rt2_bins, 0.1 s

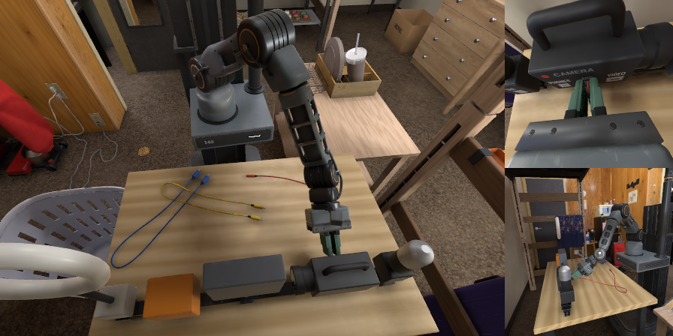R 641 230 83, 84 -3 -54, -4 -100 0, 9. Base. Camera 785 2 667, -59 11 -80, 18 98 0

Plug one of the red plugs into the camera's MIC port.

0 128 128 128 128 128 129 199 128 128 128
